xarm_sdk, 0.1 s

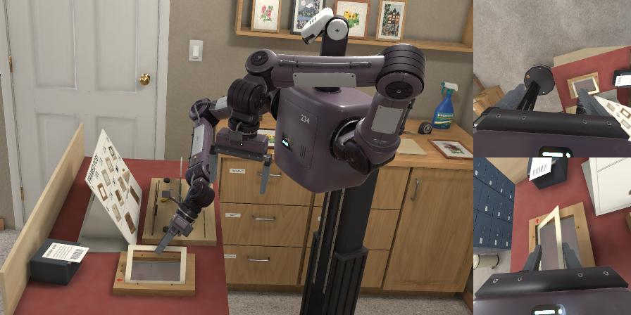R 476 -152 86, 66 7 -75, -38 -83 -41, 42. L 423 182 470, 0 0 -100, 70 -71 0, 110. Base. Camera 985 1108 1020, -47 -78 -41, -88 47 9
right.set_servo_cartesian([475.7, -152.2, 86.4, -151.6, -31.3, -40.0])
right.set_gripper_position(324)
left.set_servo_cartesian([423.3, 181.6, 469.5, -179.9, 0.1, 44.8])
left.set_gripper_position(850)
base.move(0.0, 0.0, 0.0)

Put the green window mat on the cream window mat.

right.set_servo_cartesian([471.7, -159.9, 69.7, -151.6, -31.3, -40.0])
left.set_servo_cartesian([423.4, 181.8, 469.2, -179.9, 0.1, 44.8])
